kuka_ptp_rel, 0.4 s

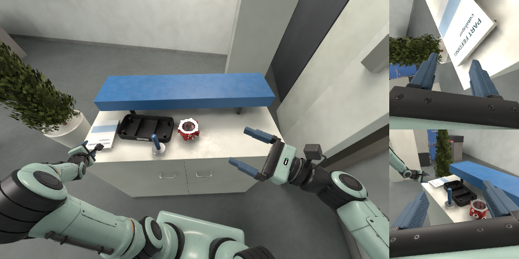R joints -24 -31 -18 132 64 55 66, 251 -73 1271, 37 93 -7, 92 -35 20, 94. L joints 42 -1 -20 126 -43 -24 115, 257 602 1003, 63 55 -56, -38 -41 -83, 56. Torso joints 337. Camera 28 15 1615, 59 12 -80, 20 -98 0

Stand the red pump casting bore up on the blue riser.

R: PTP_REL {A1 -0.01, A2 0.00, A3 0.06, A4 0.02, A5 0.02, A6 -0.06, A7 0.01}
L: PTP_REL {A1 -5.86, A2 -2.18, A3 9.22, A4 2.05, A5 27.14, A6 2.45, A7 -6.07}
